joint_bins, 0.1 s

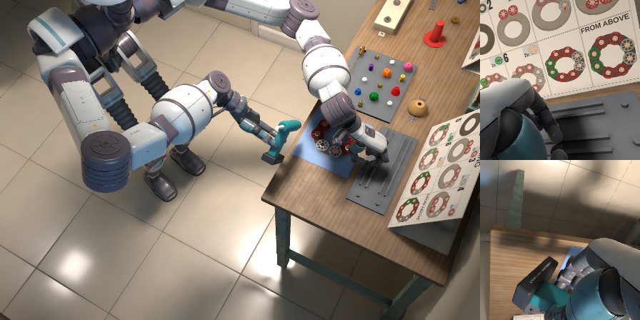R joints 133 20 -115 128 31 -70 -42, 658 101 176, 99 8 -12, -14 42 -90, 40, tips 29 49 154, 33 96 156, 5 122 153. L joints 83 43 -53 91 29 -80 78, 888 303 40, 11 -13 -99, -80 -61 -1, 4, tips 24 -39 133, 27 -72 136, 8 -56 79. Torso joints 391. Base. Camera 1204 -449 1476, -39 29 -88, 70 71 -8

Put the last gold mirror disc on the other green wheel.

127 125 129 124 129 129 127 54 128 128 128 128 128 128 128 128 128 122 139 130 138 134 135 124 0 128 128 128 128 128 128 128 128 128 128 128 128 128
